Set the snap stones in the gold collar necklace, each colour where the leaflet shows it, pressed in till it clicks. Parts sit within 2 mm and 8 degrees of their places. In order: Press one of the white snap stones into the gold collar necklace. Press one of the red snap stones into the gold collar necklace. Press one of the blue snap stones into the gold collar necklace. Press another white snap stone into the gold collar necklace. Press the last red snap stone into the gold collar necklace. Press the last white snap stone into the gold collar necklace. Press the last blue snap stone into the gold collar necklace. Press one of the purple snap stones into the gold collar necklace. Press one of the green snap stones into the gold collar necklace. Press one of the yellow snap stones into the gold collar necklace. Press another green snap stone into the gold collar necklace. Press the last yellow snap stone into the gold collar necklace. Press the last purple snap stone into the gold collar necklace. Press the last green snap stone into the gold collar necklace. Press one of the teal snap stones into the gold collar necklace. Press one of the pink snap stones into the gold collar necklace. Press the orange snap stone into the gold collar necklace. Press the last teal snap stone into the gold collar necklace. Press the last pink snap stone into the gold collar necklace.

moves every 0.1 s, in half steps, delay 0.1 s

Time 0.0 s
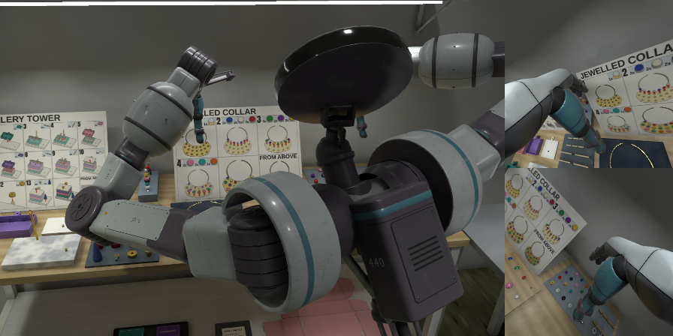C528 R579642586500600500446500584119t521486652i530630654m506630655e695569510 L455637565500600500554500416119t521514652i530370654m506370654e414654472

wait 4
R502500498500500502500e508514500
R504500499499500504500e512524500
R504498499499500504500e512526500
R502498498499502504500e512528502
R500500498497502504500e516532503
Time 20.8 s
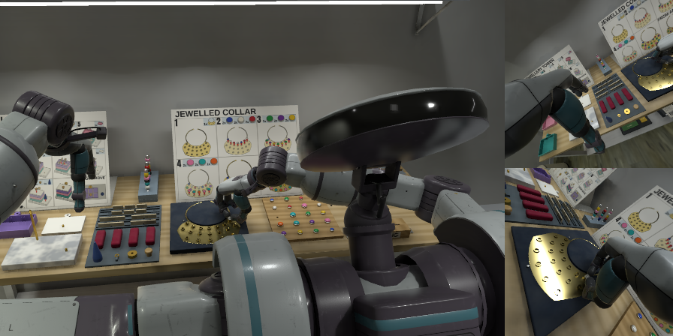C528 R489694529495600504424493565000t524544633i527569636m508555579e626655497 L405636476500600500518500402119t521514652i530370654m506370654e380615344

R528464512t500498500i500503500m500500501
R557468526t500495500i499507500m500499507
R585478539t500493500i499508500m500500507e574480487
R600490545t500496500m500500507e584482479
R607496549m500500507e586488473
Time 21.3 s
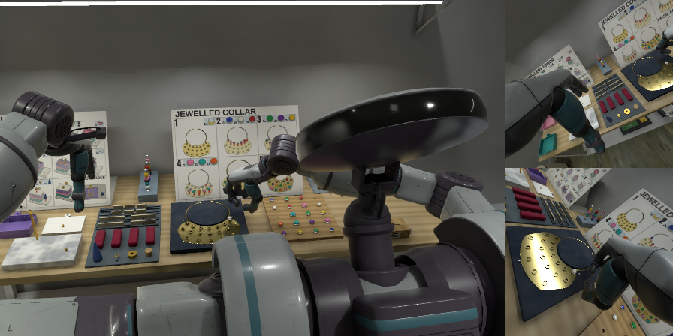C528 R496687533495600504424493565003t524540633i527574636m508554583e635651496 L405636476500600500518500402119t521514652i530370654m506370654e380615344

R605500549m500500506e585492469
R601504548m500500505e579492469
R595506546500502500500e570492469
R581512538
R563520529
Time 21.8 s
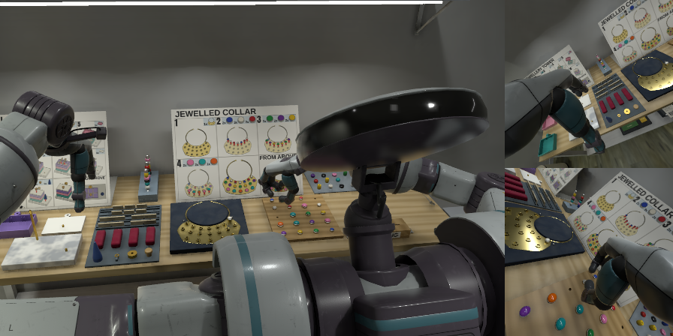C528 R525687546495600505425493565008t524538633i526579636m508554593e656648488 L405636476500600500518500402119t521514652i530370654m506370654e380615344

R539526517
R518526509
R503520503
R499514502
R500506500
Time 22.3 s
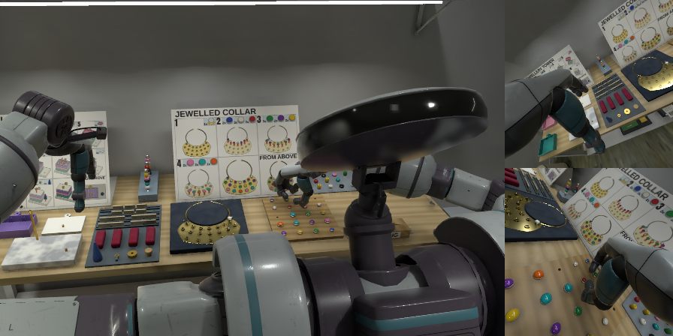C528 R534692551495600504425493566008t524538633i526579636m508554593e662650484 L405636476500600500518500402119t521514652i530370654m506370654e380615344

hold
hold
hold
R499514498t500504500i500496500
R499526498t500505500i500495500
R501524498i501495500
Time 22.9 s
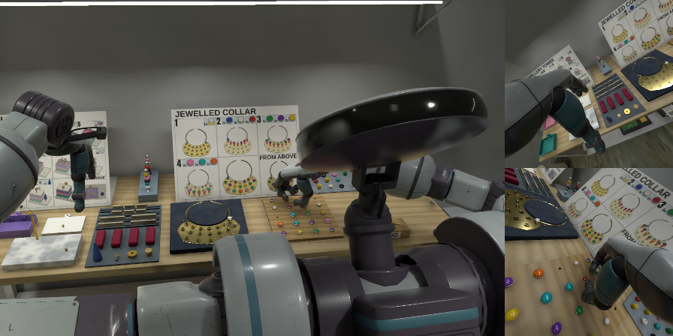C528 R534694551495600505425493566007t524538633i526578636m508554593e662651484 L405636476500600500518500402119t521514652i530370654m506370654e380615344

R500510500t500503500i501495500
Rt500502500i501495500
Rt500503500i500495500
Rt500503500i500495500
Rt500500499i500500499
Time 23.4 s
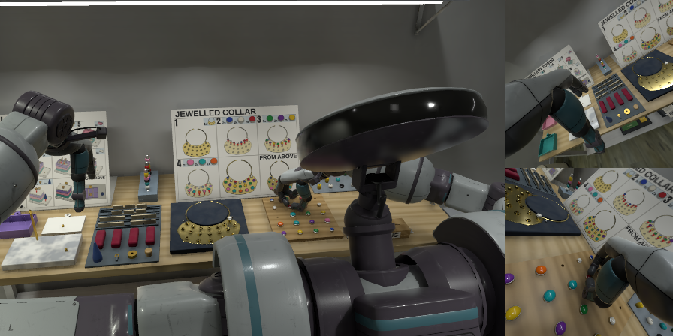C528 R534697550495600505425493566000t524544634i527570636m508554593e661652483 L405636476500600500518500402119t521514652i530370654m506370654e380615344

Rt500501499i500497498m500500499
Rt501504498i501496497m500500496
Ri501495498
Rm500500496
Rm500500496
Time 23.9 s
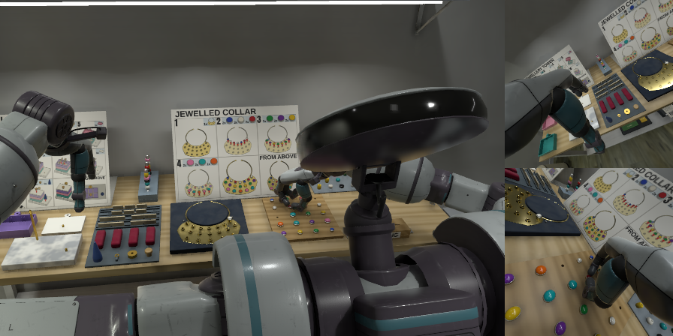C528 R534697550495600504425493566000t524544633i527570636m509555590e661652483 L405636476500600500518500402119t521514652i530370654m506370654e380615344

Rm500500496
R500498500m500500496
R500488500
R496476499m500500496e498482506
R482460491
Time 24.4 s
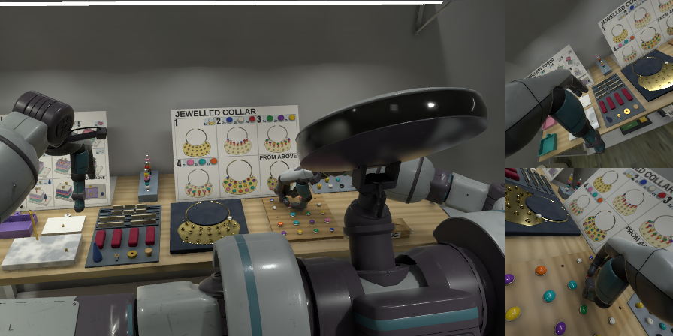C528 R534696550495600504425493566000t524544634i527570636m509555584e661652484 L405636476500600500518500402119t521514652i530370654m506370654e380615344

R462454480m500500496
R436462466
R416476457m500501498
R406492450e434502532
R404498449e430502531
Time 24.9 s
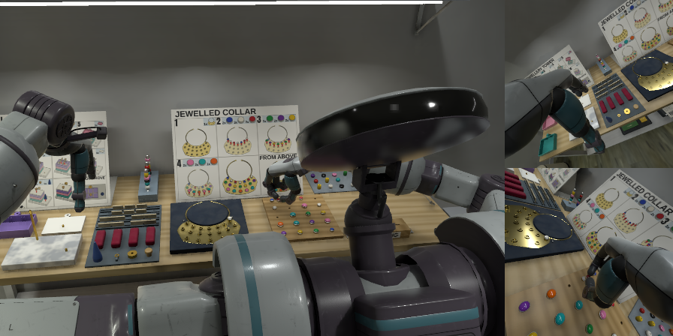C528 R522687544494600504425493566000t524544634i527570636m509555579e654649488 L405636476499600500518500402119t521514652i530370654m506370654e380615344

R404500447e424506527
R404500448e423508525
R410502451
R416502457
R429504462
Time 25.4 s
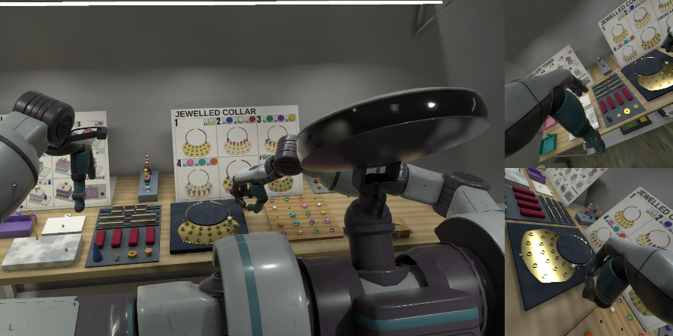C528 R498687531495600504425493566000t524544634i527570636m509556579e634651496 L405636476499600500518500402119t521514652i530370654m506370654e380615344

R444508469
R464512480
R478514488e481502503
R493514496
R498510499
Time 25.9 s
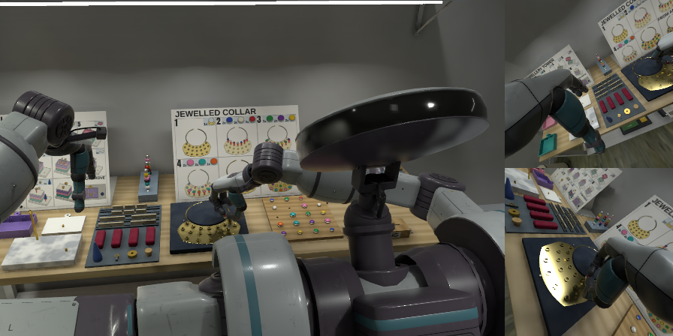C528 R485689524495600504425493566000t524544634i527570636m509556579e622653498 L405636476499600500518500402119t521514652i530370654m506370654e380615344

R500506500
hold
hold
hold
R500502500
R500506500
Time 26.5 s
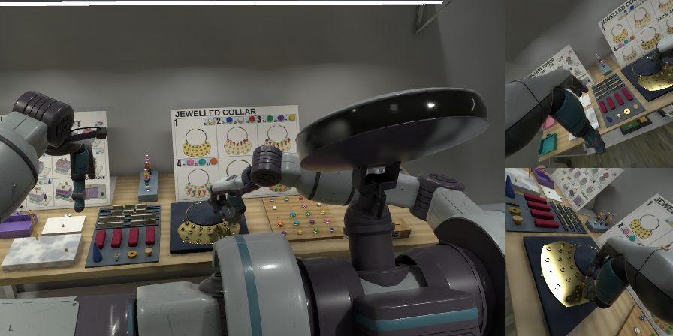C528 R485691524495600505425493566000t524544634i527570636m509556579e622654498 L405636476500600500518500402119t521514652i530370654m506370654e380615344

R498510499
R498512499
R500512500
R500512500
R500512500
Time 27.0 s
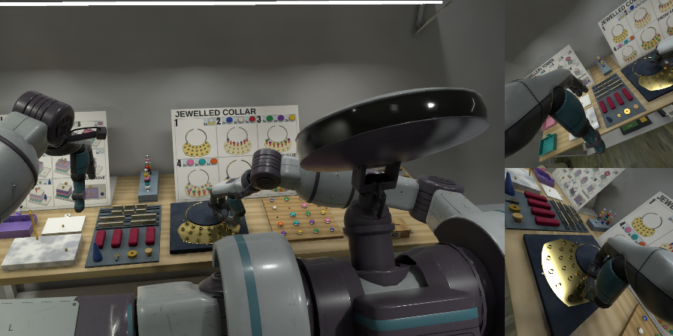C528 R485693524495600504425493566000t524544634i527570636m509556579e622655497 L405636476500600500518500402119t521514652i530370654m506370654e380615344

R500512500
R500514500501500498500
R500500500500500500500
hold
R500500500500500500500
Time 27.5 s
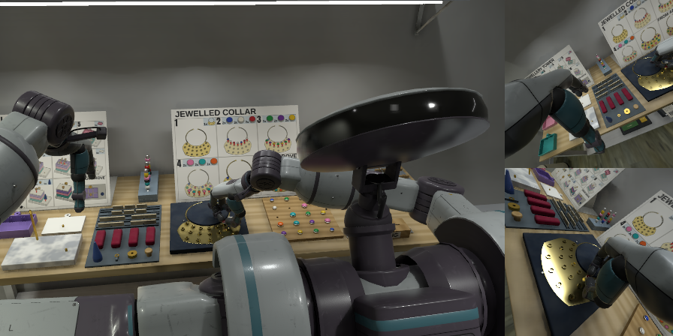C528 R484694524494600504425493566000t524544633i527570636m509556579e622656497 L405636476500600500518500402119t521514652i530370654m506370654e380615344

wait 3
Rt500504498
Rt500502499i500498499
R501496498t500499500i500501500
R500484500
R505470503i500501500
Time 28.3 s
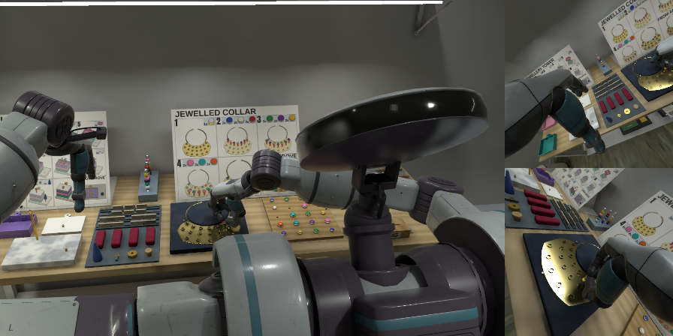C528 R485693524495600504425493566000t524544633i527571636m509556579e622656497 L405636476500600500518500402119t521514652i530370654m506370654e380615344

R523466523t500498500i500503500m500499502
R546470545t500495500i499506500m500499507
R567480568t500493500i499508499m500498509e555478494
R579490577t500496500m500499509e563480490
R586496583m500500507e561484487
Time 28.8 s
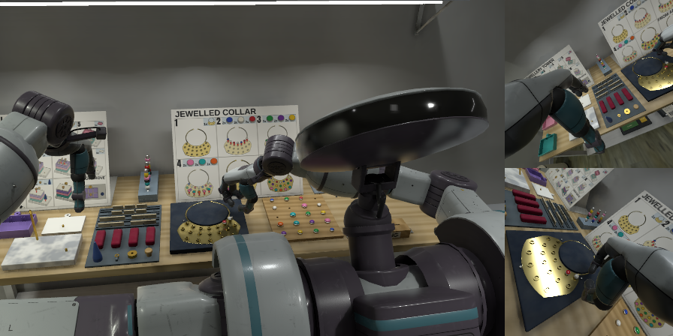C528 R493687532495600505425493566005t524539633i526576636m509554585e629651497 L405636476500600500518500402119t521514652i530370654m506370654e380615344

R584500582500502500500e558490484
R580502579m500501503e552492485
R575506574e543494487
R564514563
R551520549
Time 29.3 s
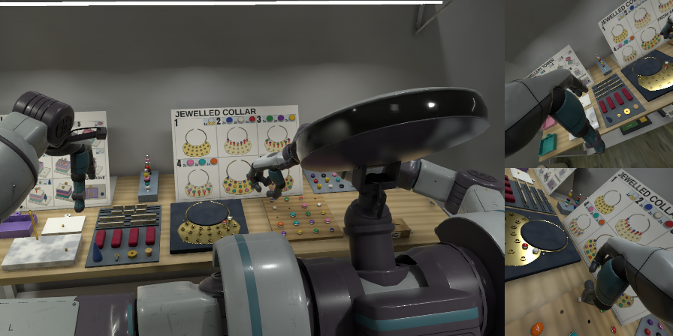C528 R515687554495600505425493566009t524537633i526579635m509554593e643649493 L405636476500600500518500402119t521514652i530370654m506370654e380615344

R530526529
R516524517
R505518505
R502512501
hold
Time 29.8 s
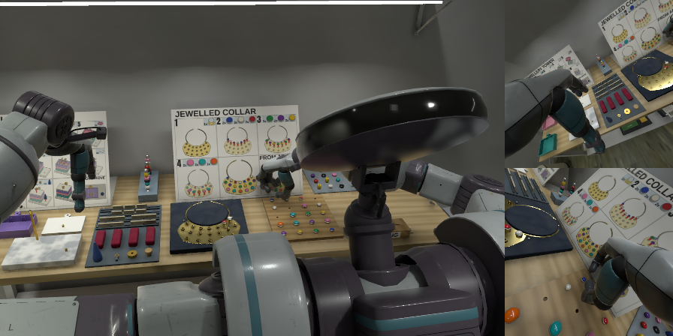C528 R521693560495600505425493566009t524537633i526579635m509554593e647651491 L405636476500600500518500402119t521514652i530370654m506370654e380615344

hold
hold
R498516499t500503500i500497500
R496528499t500505500i500495500
R496526499
R498508501t500503500i501495500
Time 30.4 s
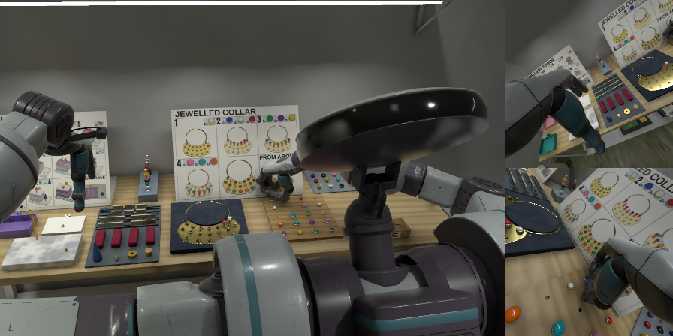C528 R521696560495600505425493566005t524540633i526577635m509554593e647653491 L405636476500600500518500402119t521514652i530370654m506370654e380615344

Rt500502500i501495500
R500500500t500502500i501495500
Rt500503500i500495500
Rt500504500i500495500
Rt500500499i500499499
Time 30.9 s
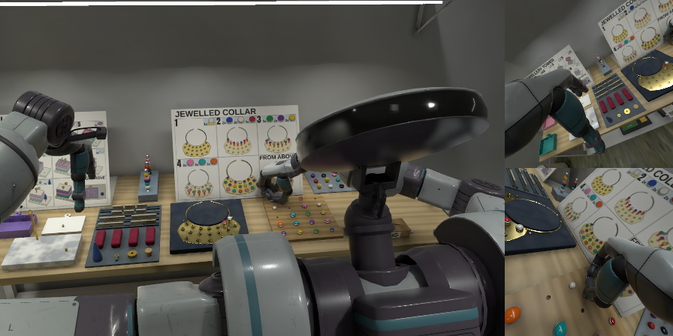C528 R521697560495600505425493566000t524543634i527570636m509554593e646653491 L405636476500600500518500402119t521514652i530370654m506370654e380615344

Rt501502498i501498498m500500498
Rt501503498m500499496
Rt501505498i501496498
Rm500500496
Rm500500496
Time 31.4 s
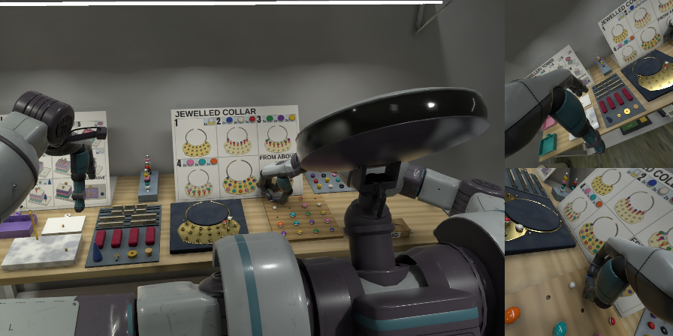C528 R521697560495600505425493566000t524543633i528570635m509554589e646653491 L405636476500600500518500402119t521514652i530370654m506370654e380615344

R500498500m500500496
R500488500m500500496
R497474497e498482506
R485460486m500500496e494476509
R469452469
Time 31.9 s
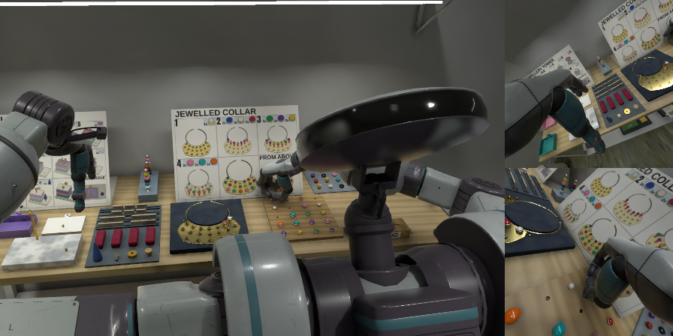C528 R520695560495600505425493566000t524543633i528570635m509554584e646652491 L405636476500600500518500402119t521514652i530370654m506370654e380615344

R447462449m500500497
R430476436m500501498
R422490427e454500517
R421496425498500499500e450500518
R421500423e444506516
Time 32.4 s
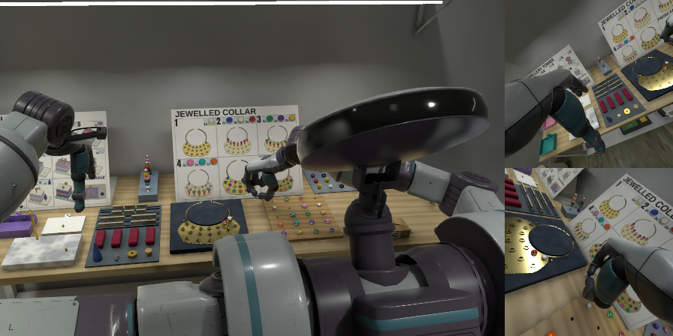C528 R507687547495600505425493566000t524544633i528570635m509555580e639650494 L405636476499600500518500402119t521514652i530370654m506370654e380615344

R421502423e441510513
R426502428e439508511
R431502434e442508509
R442506445e448508507
R454510455500498500500
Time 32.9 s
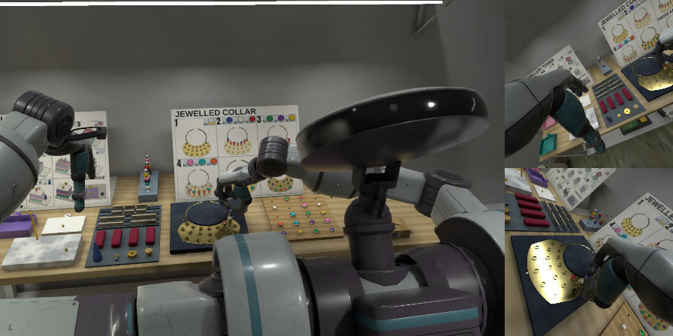C528 R487687528495600504426493566000t524544633i528570635m509555579e624651498 L405636476499600500518500402119t521514652i530370654m506370654e380615344

R468512471
R482514483
R491512494
R499510498
R500506500
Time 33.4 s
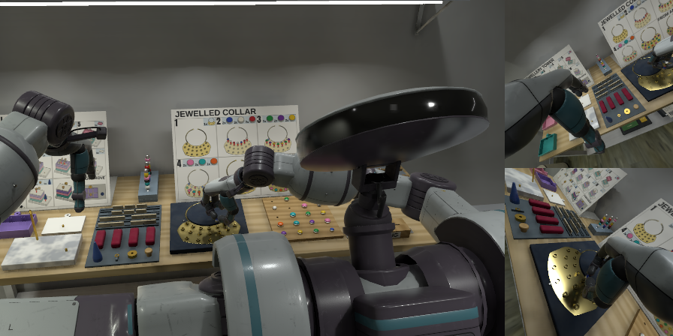C528 R480690520495600504425493566000t524544633i528570635m509555579e617654498 L405636476500600500518500402119t521514652i530370654m506370654e380615344

hold
hold
hold
R502502501
R501508502
R499512502
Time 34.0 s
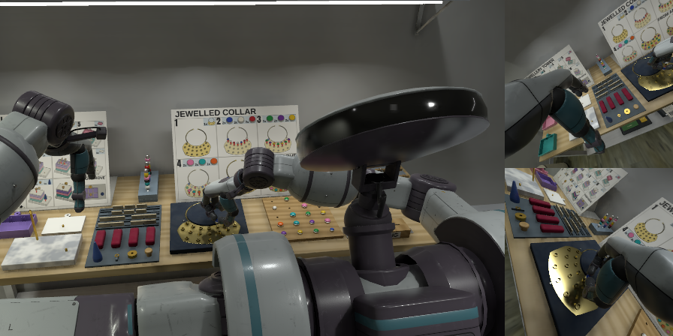C528 R480691520495600504425493566000t524544633i528570635m509555579e617654498 L405636476500600500518500402119t521514652i530370654m506370654e380615344

R500512500
R500512500
R500512500
R500512500
R500512500
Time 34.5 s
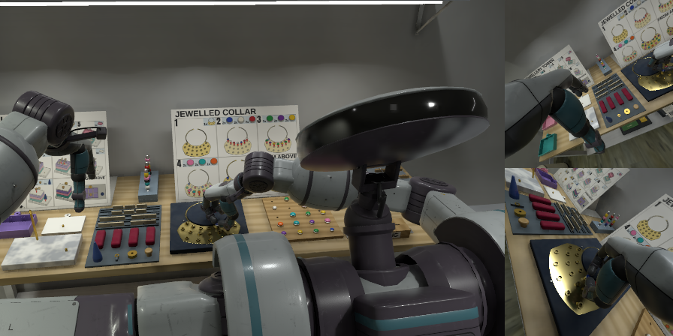C528 R480694521495600504425493566000t524544633i528570635m509555579e617656497 L405636476500600500518500402119t521514652i530370654m506370654e380615344

R500514500
R500500500
hold
hold
hold
